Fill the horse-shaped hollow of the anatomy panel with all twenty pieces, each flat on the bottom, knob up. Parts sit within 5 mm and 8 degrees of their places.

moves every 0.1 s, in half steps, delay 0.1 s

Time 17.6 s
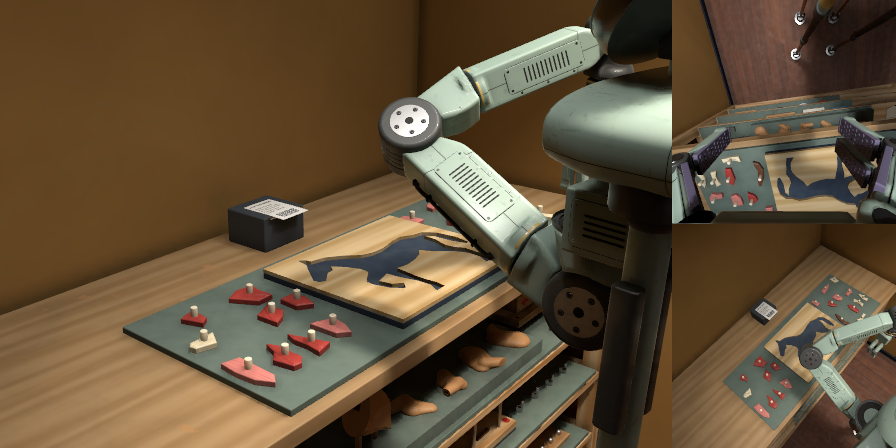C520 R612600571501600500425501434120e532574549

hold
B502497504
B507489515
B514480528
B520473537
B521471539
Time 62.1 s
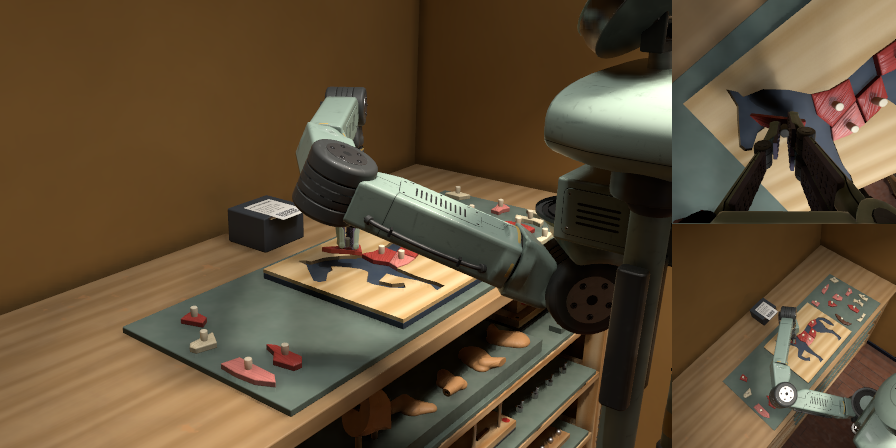C520 R508634599501600500597499526008e502580509

R500522500500502500500
R500526500
R500526500
R500522500
R500516500
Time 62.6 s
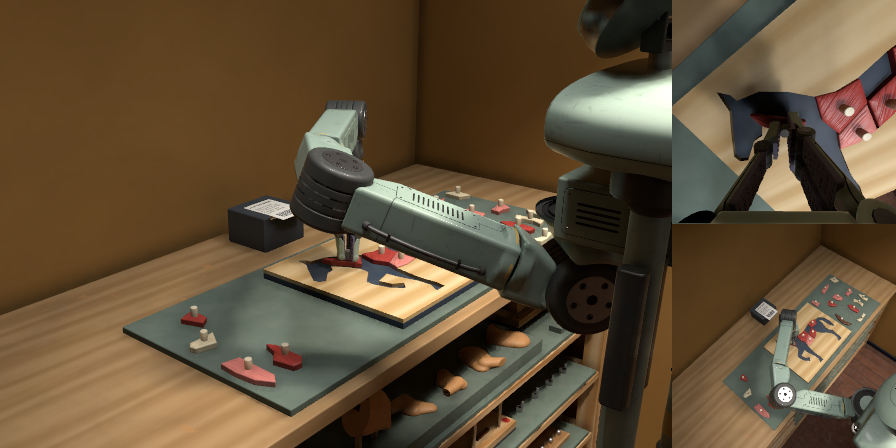C520 R508640599501600500597499525008e501582509

R501510498
R501506498
R501508498
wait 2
R501504498
R501502498498500499513
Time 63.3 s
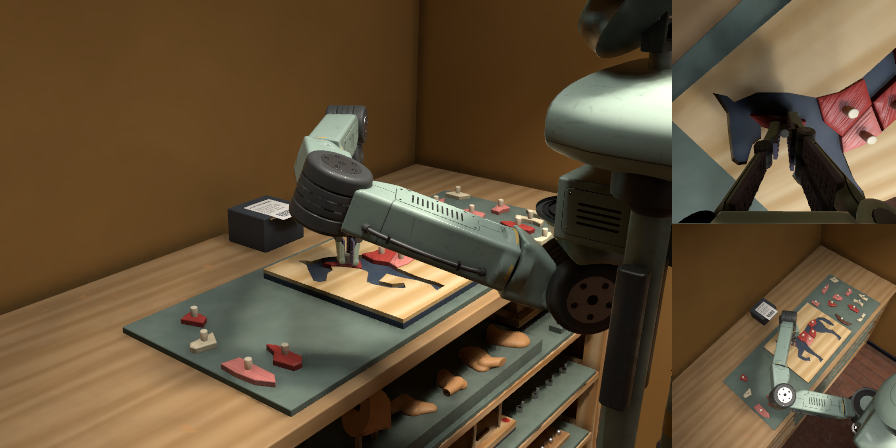C520 R508642599501600501597499525008e501583509

hold
hold
hold
hold
R498502499
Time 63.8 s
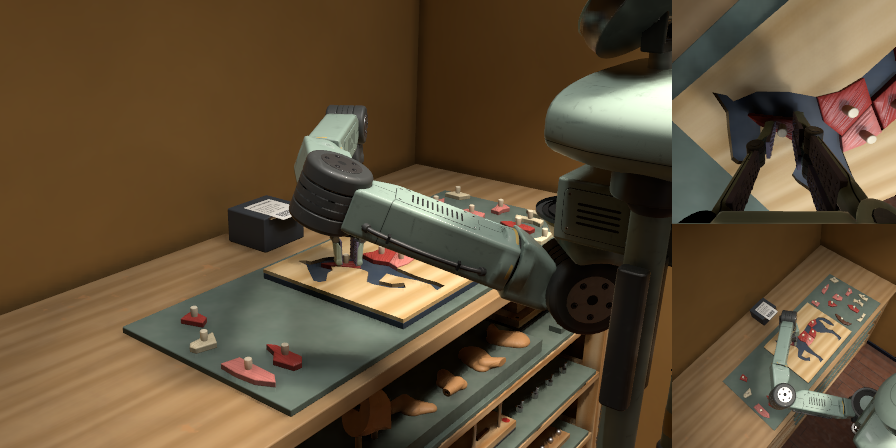C520 R508642599501600500597499525021e501583509

R498500499
R498492499
R500480500
R500466500
R501460498500502500505
R495466488500508500500
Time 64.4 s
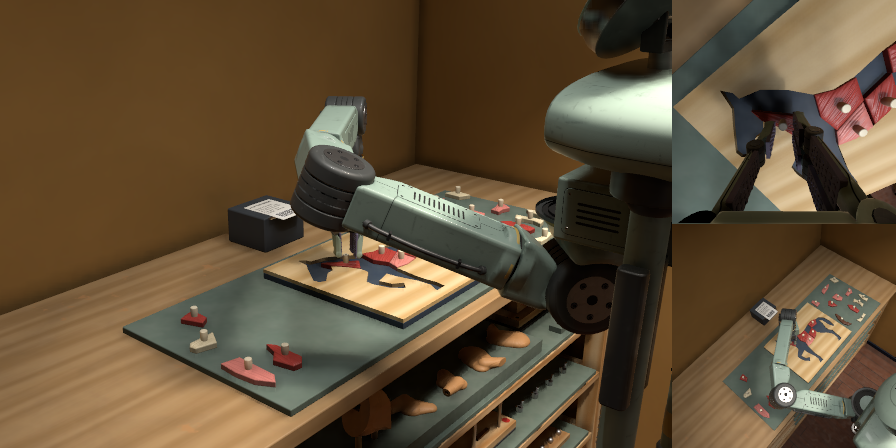C520 R508637599501600500597499525021e502581509

R491474474500514500500
R484486449500526500500
R478496422500540500500
R468500394500556500500
R461500375500566500500
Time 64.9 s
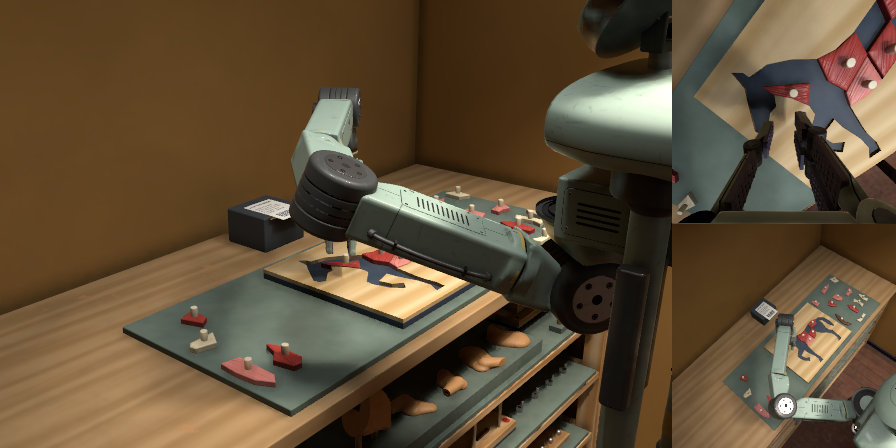C520 R504632586500600500600500501027e502581499

R458500364501572498500
R457502359499574498500
R458502357498576499500e542520377
R457502359498576499500e560498380
R460500366498572499500e564496394
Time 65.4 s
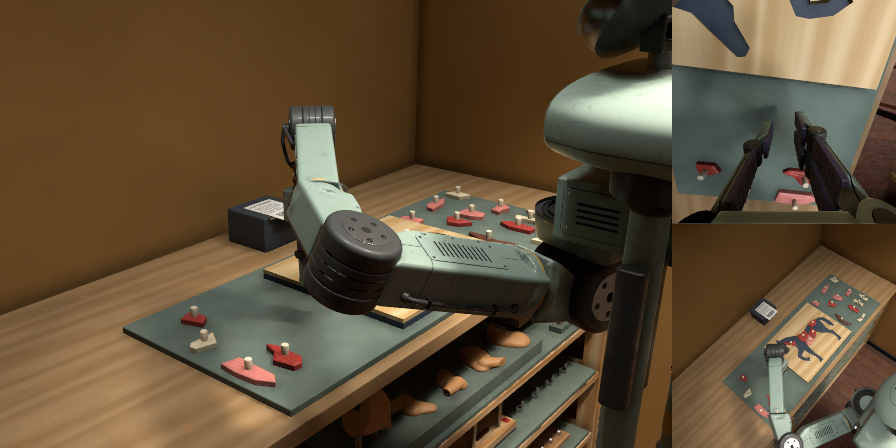C520 R493632549500600501579500438026e507590465

R462502373498566499500e568492408
R468504392498556499500e558498428
R475508413498546499500e547498448
R483516447498532499500e533492468
R489524467498518499500e520496481
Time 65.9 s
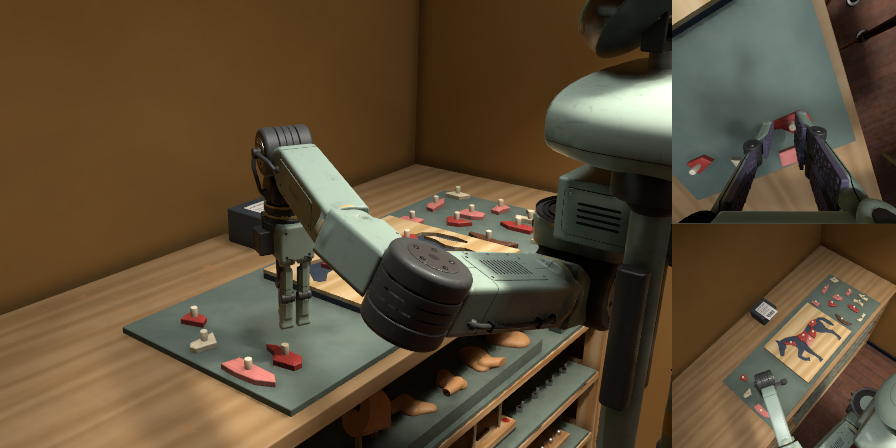C520 R485634520500600501538500407027e523589442

R497522489e507504492
R499518498500502500500e501506496
hold
hold
R500500500
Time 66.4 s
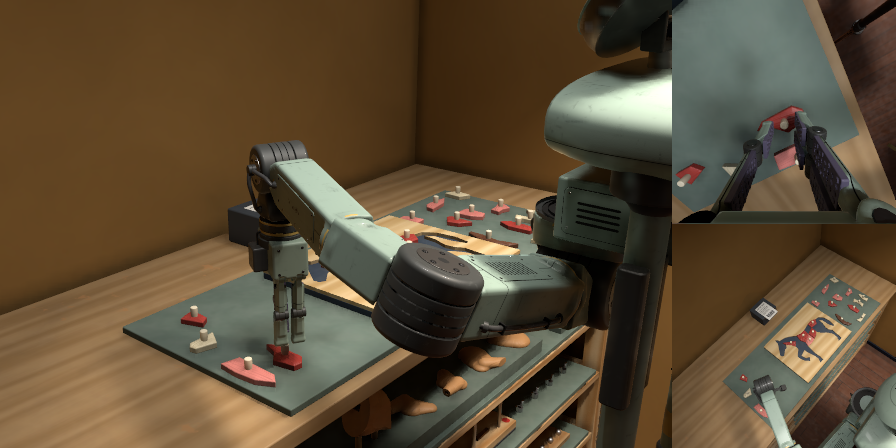C520 R484638518501600500533500405026e526590439

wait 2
R500504500
R498512499
R498518499
R500522500
R500522500
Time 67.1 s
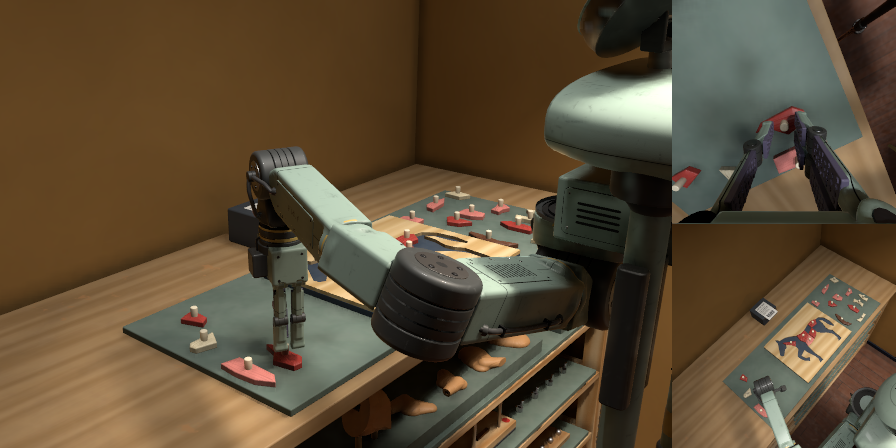C520 R484641518501600500533500406027e526591439

R500520500
R500514500
R500510500500500500474
hold
hold
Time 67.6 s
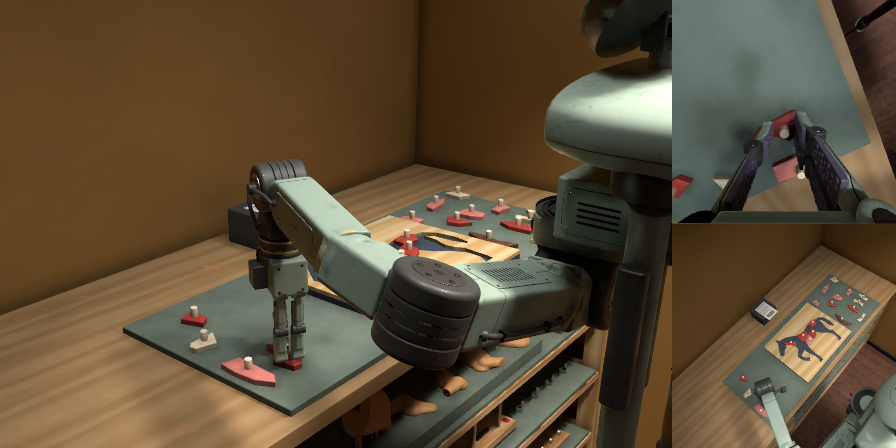C520 R484645518501600500533500406024e525593439

hold
hold
hold
hold
hold
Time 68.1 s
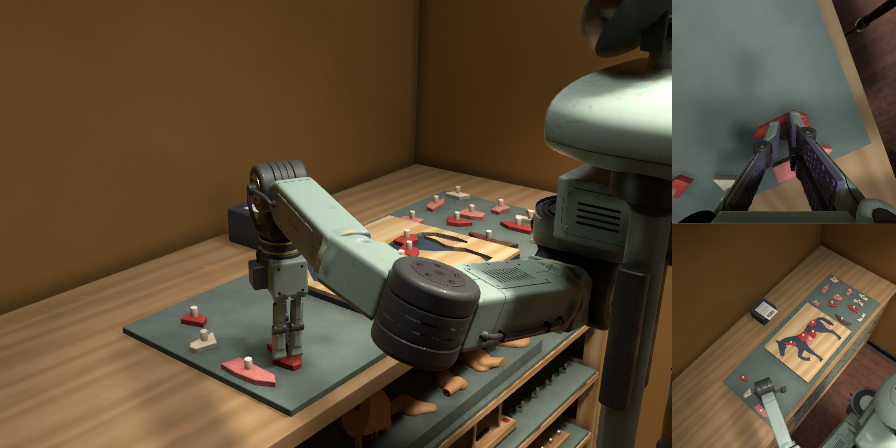C520 R484645518501600500533500406010e525593439

R500498500
R500486500
R500472500
R502456501
R501446504
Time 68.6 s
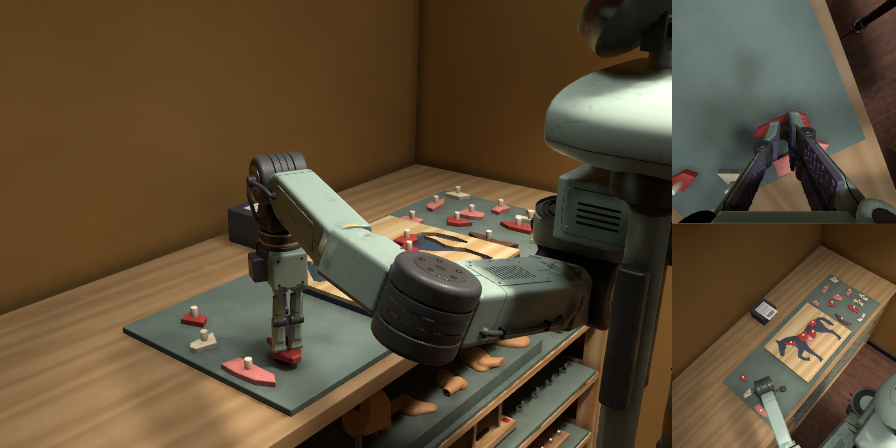C520 R484641518501600500533500406009e526592439

R501450517500498500500
R503462532
R508480557500496500500
R511494581500494500500
R514500603500494500500
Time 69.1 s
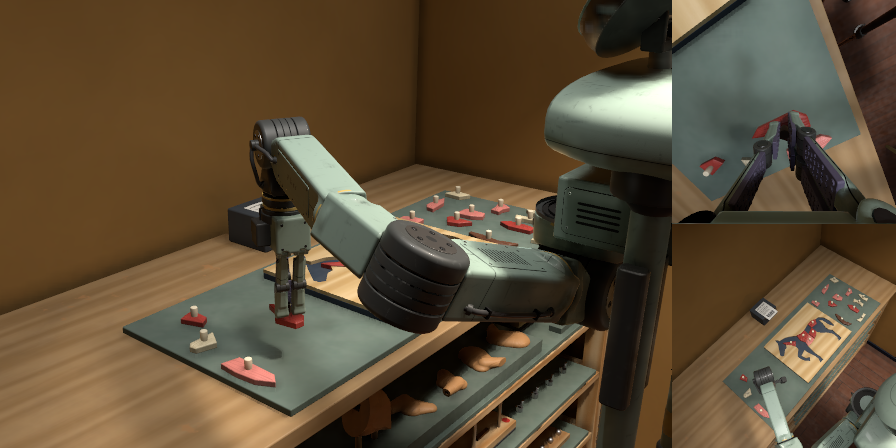C520 R485631527501600500535500406009e523585445

R516500618500494500500
R517500622500492500500
R518500627502492501500
R518500627502492501500
R516498624501492502500e462502610
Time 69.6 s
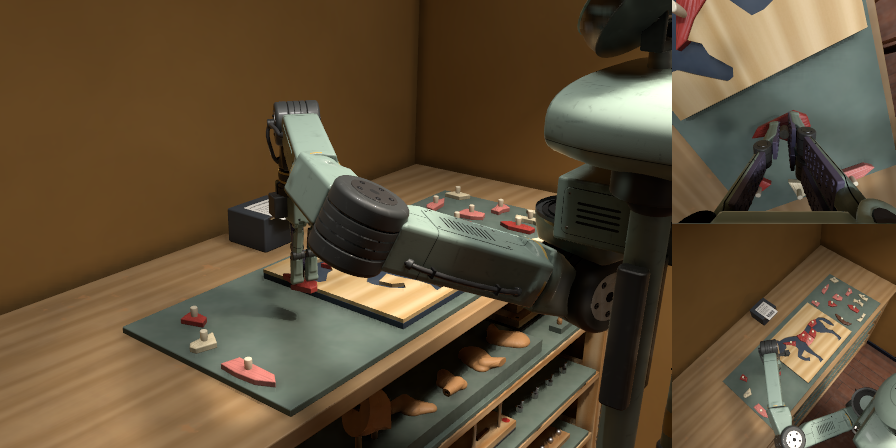C520 R489631559501600499541499409009e509580469

R517498622501492502500e466514611
R515502620502492501500e476510612
R515502609502494501500e488504601
R512500590502494501500
R508502563
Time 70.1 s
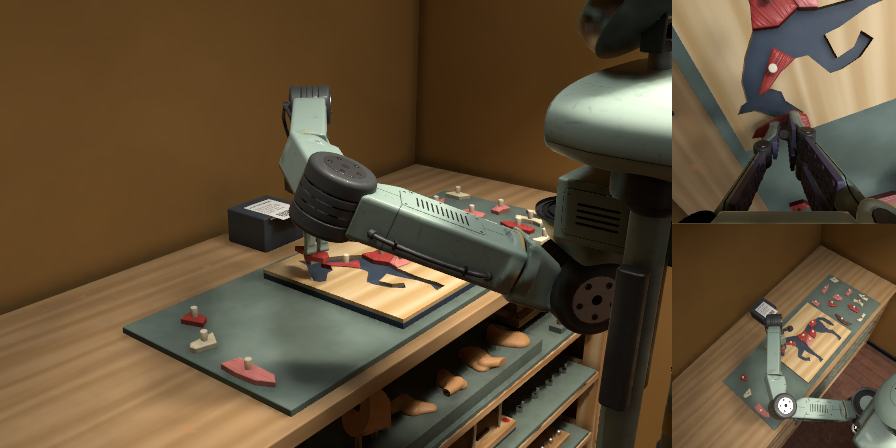C520 R493631589501600499547499412009e502581498

R503506537
R501508517502498501500
R500508506
R499506502
R500504500
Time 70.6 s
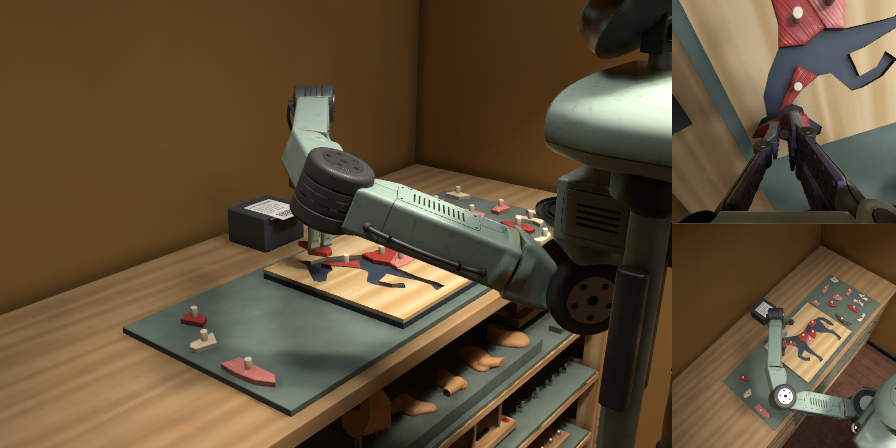C520 R494633597501600500549500413009e502582507

hold
hold
hold
R500504500
R500508500
R500512500500498500500
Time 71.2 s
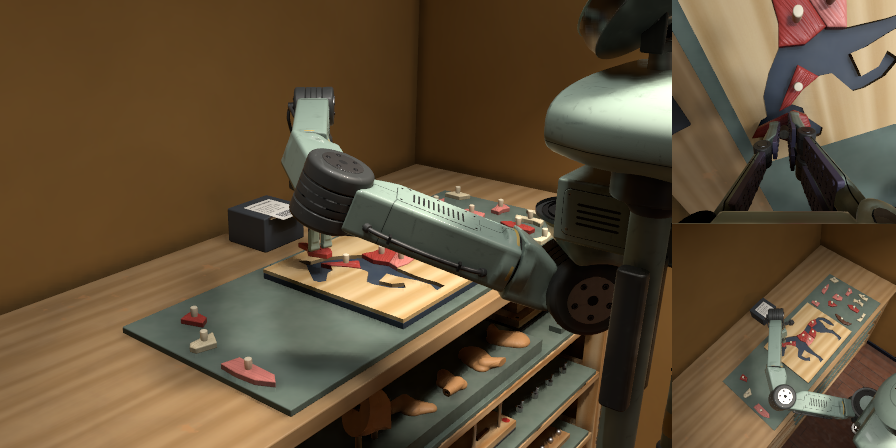C520 R494634597501600500549500413009e501582507

R500516500
R500524500
R500528500
R500526500
R500522500
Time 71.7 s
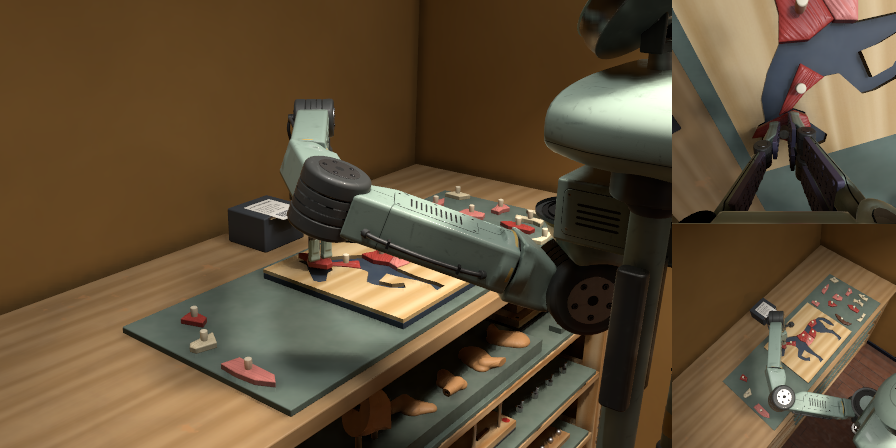C520 R494639597501600500550499413009e501585507

R500516500
R500512500500498500500
R500508500
R500508500500498500500
R500508500500498500500
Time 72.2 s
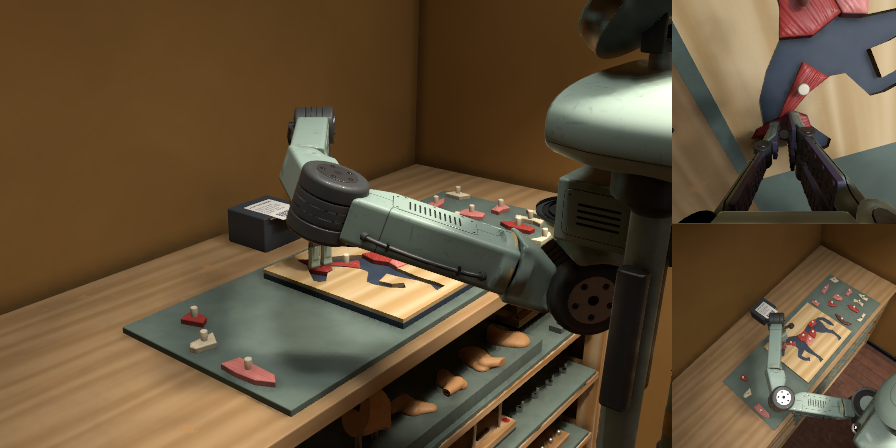C520 R494642597501600500551500414009e500586507

hold
hold
R500506500
R500504500500500500512
R500502500
hold
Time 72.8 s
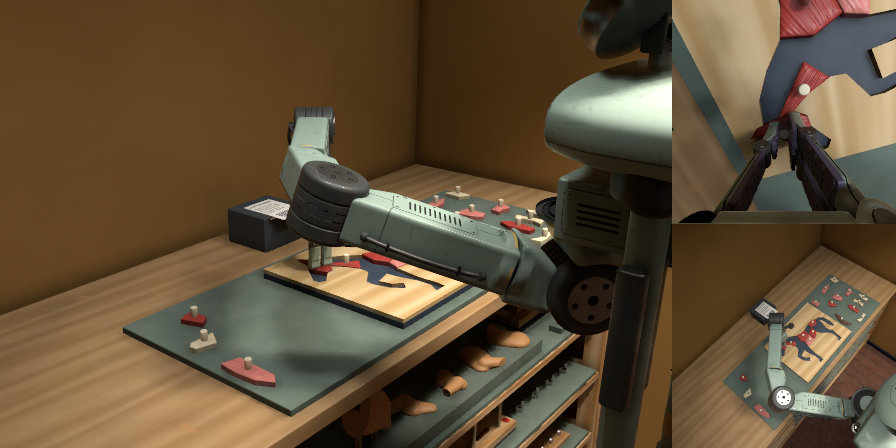C520 R494642597501600500551500414012e500586507

hold
hold
R500492500
R500482500
R500468500
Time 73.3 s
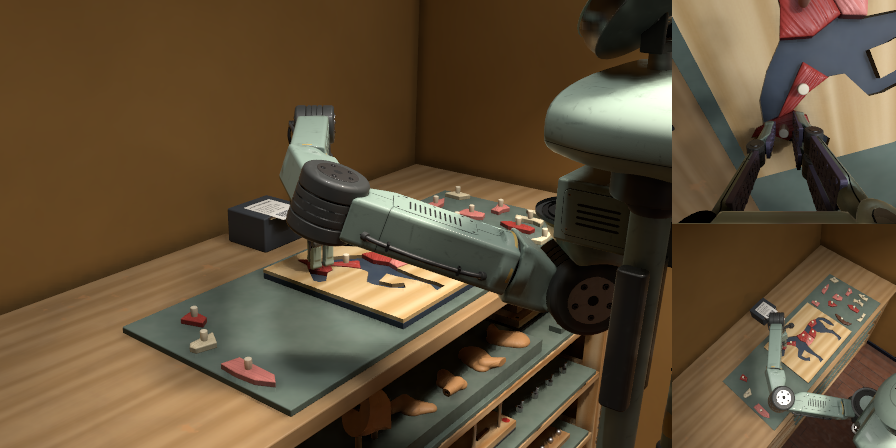C520 R494641597501600500551500414021e500586507

R501458498500500500505
R497460491500498500500
R492474477500496500500
R487486452500492500500
R481496427500488500500
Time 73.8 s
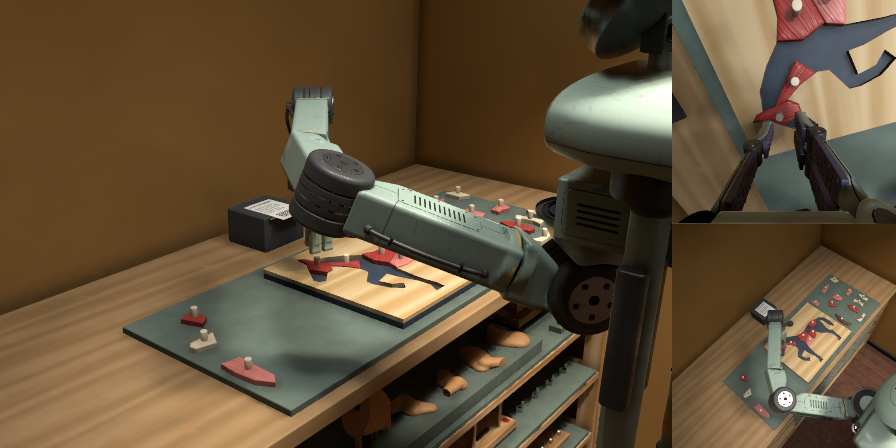C520 R493632593501600501553500415026e501582505

R472500399498482499500
R469500384498480499500
R468500373498478499500
R467500369500478500500
R465500368500478500500
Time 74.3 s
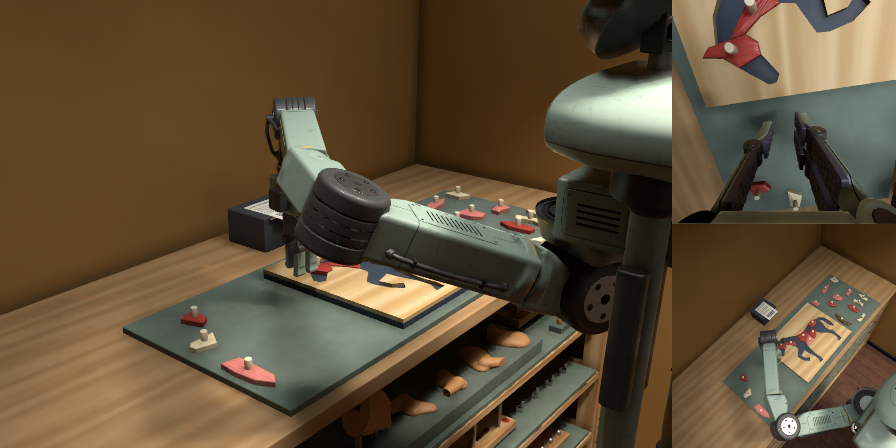C520 R486632564500600500567500426026e505581480

R465502370499478498500
R464502365499478498500
R465502368498478499500
R466500372498478499500e556502421
R469500384498480499500
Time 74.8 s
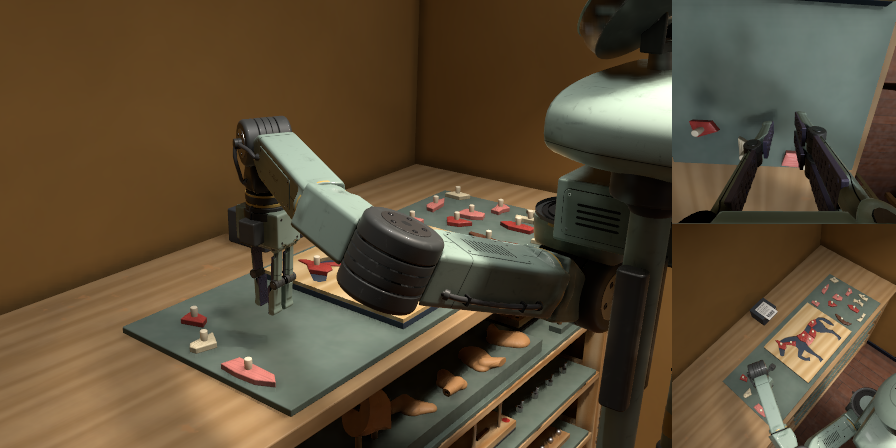C520 R477632529500600501580500441026e517584452

R474504400498484499500
R479510418498486499500
R487518448498490499500
R494522473
R497522489
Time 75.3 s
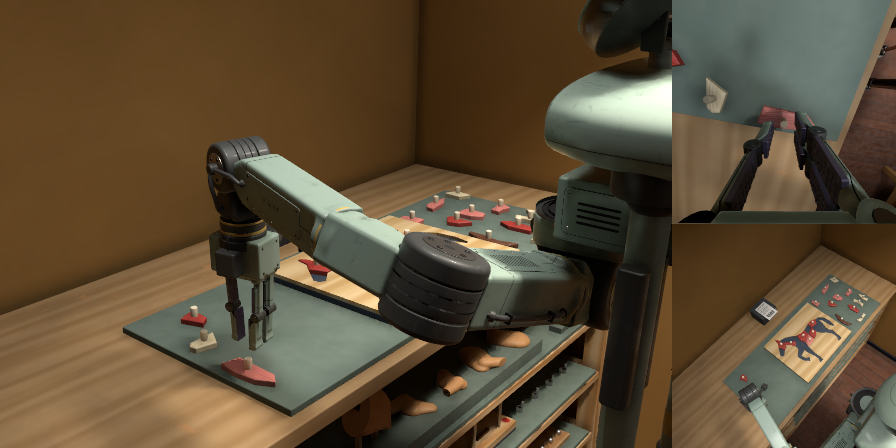C520 R471635508501600501587500451026e527586439

R499518498
hold
R499502502
hold
hold
R500504500
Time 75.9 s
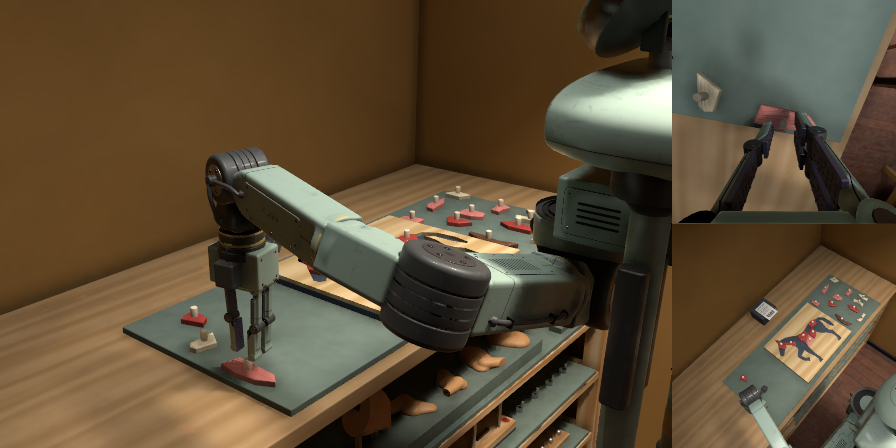C520 R471638507501600500587499451026e528588438

R500512500
R498518499
R498522499
R500522500
R502520501
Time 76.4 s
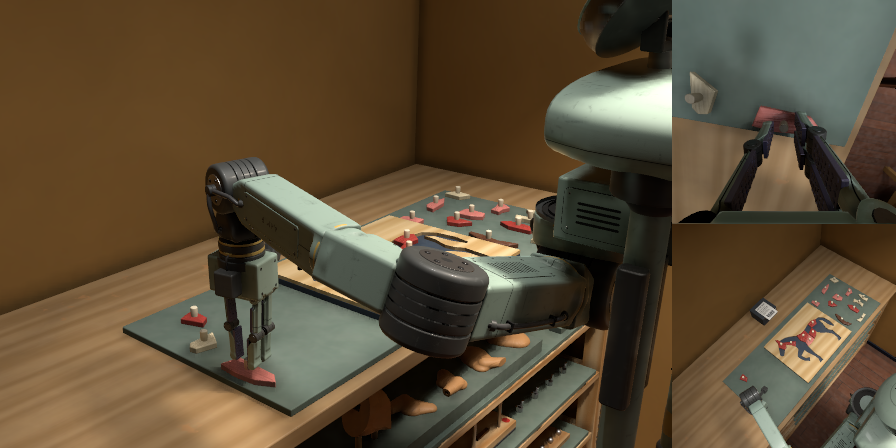C520 R471642507501600500587499451026e527589438

R500514500
R500510500500500500474
hold
hold
hold
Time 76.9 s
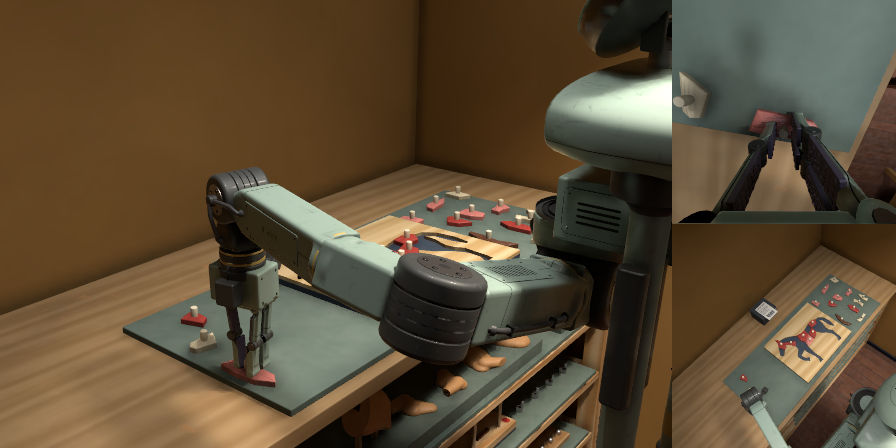C520 R471645507501600500587499451014e527591438

hold
hold
hold
hold
R500498500
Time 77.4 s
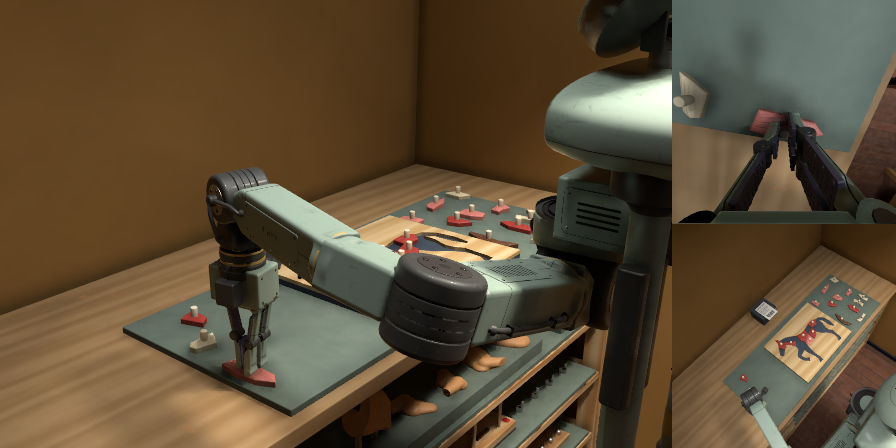C520 R471645507501600500587499451009e527591438

R500486500
R500472500
R499456502
R501446504500502500500
R505450516500510500500
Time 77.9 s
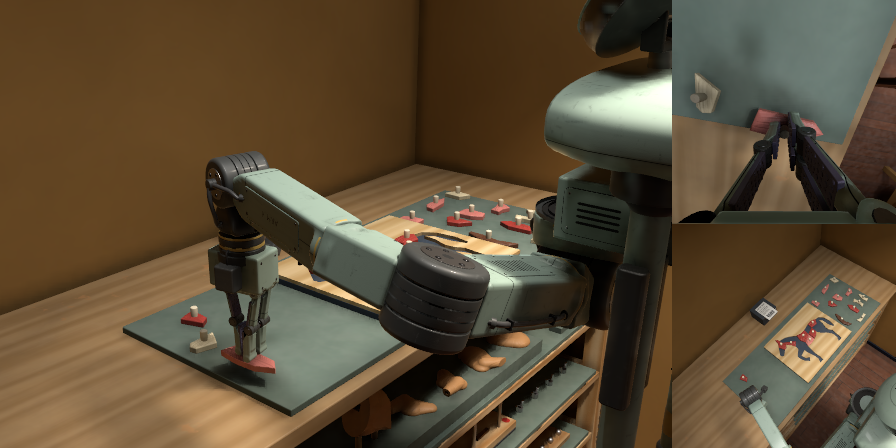C520 R471638508501600500587499451009e528589438

R513462533500522500500
R520482558500540500500
R529494584500556500500
R537500610500572500500
R545500625501582498500
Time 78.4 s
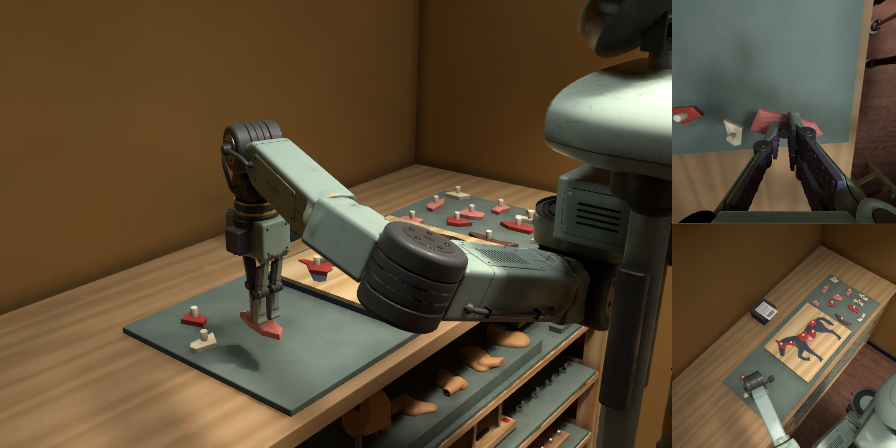C520 R476631522500600500566500425009e522586445

R549500634502588499500
R547500634502590499500
R548498636502592501500
R547498634502588501500
R547500634502588501500
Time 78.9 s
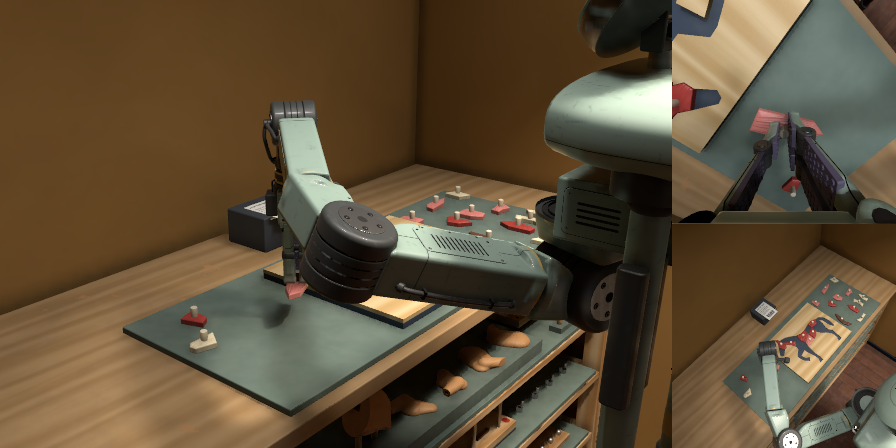C520 R489631558501600500489500401009e506588468

R545500631502588499500
R547500634502590499500
R546500629502586501500
R539500610502574501500
R534500594504562501500
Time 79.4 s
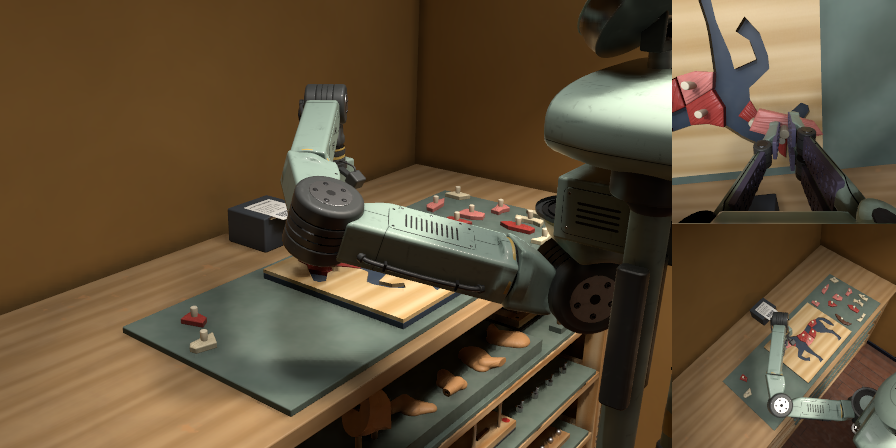C520 R501631592501600499421500438009e498591502

R521504567504544501500
R511506539502526501500
R505508518502512501500
R502508507
R499506502500502500500
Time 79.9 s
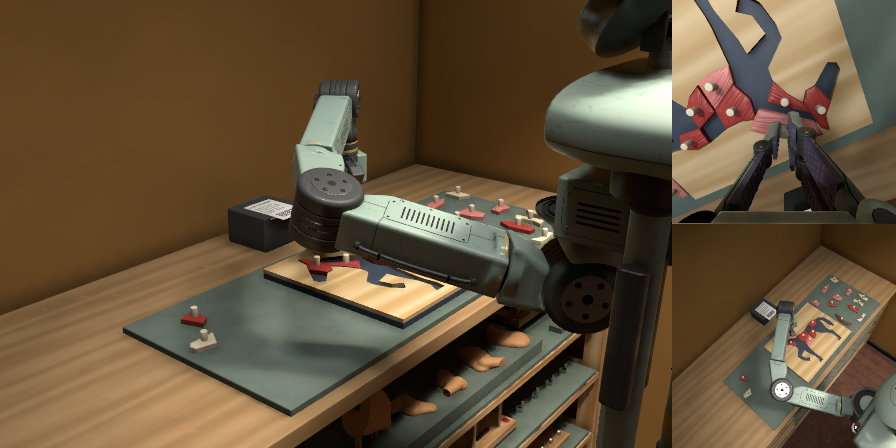C520 R505632605500600500407501464009e499592518

R498504499
hold
hold
hold
R501502498500498500500
R499506498
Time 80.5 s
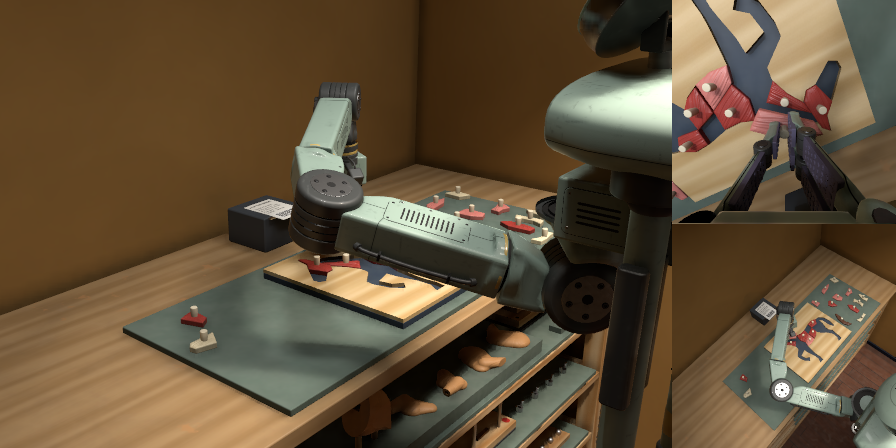C520 R505633605501600500406501465009e499593518

R499512498
R498518499
R500524500
R500526500
R500526500
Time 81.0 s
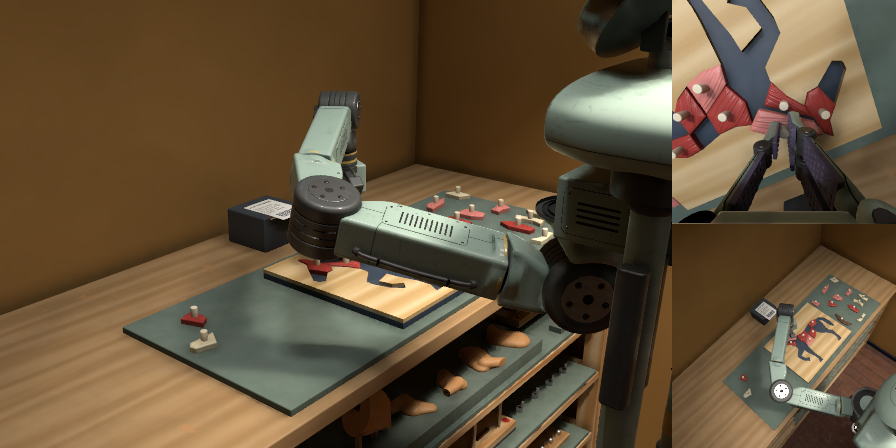C520 R505638605501600500407501464009e499595517

R500524500
R500516500
R498510499
R498506499500498500500
R496508499
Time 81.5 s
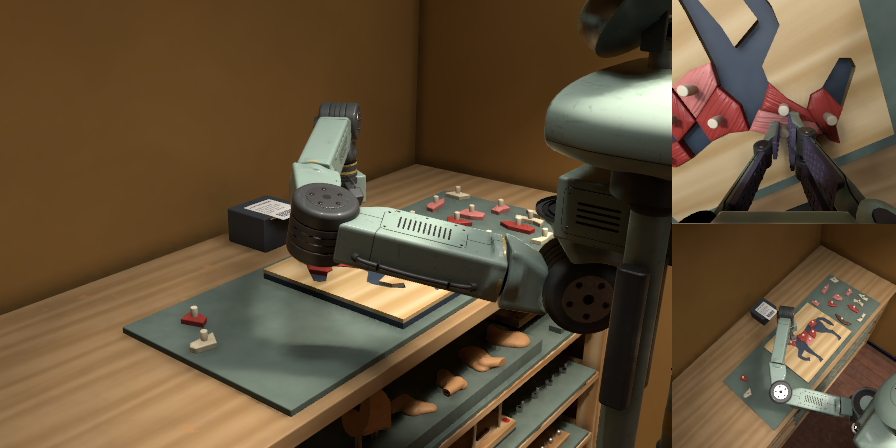C520 R505642605501600500407501464009e498597517

hold
hold
R498504499
R498502499500500500512
hold
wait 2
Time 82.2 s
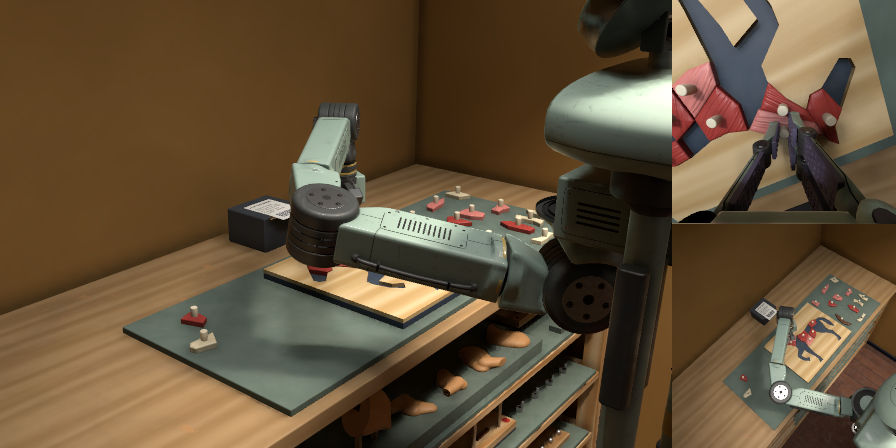C520 R505642605501600500407501463013e498597516

hold
hold
R498500499
R498492499
R500480500
R500466500
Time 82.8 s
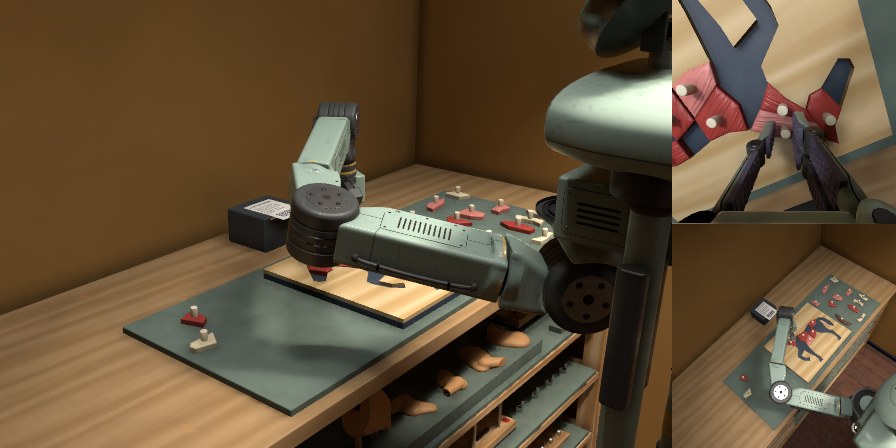C520 R505641605501600500407501463021e498597516

R498458499500498500505
R492462493500494500500
R481472481500486500500
R461484463498470499500
R441494446498456499500
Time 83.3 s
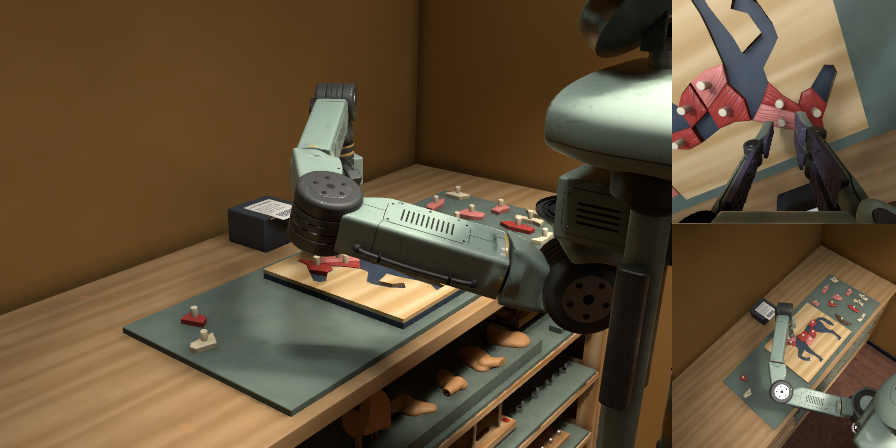C520 R503632603501600501409501459026e499592515

R421502430500442500500
R407502415500430500500
R399502406500424500500e504490420
R395500405498422499500
R393500404498420501500
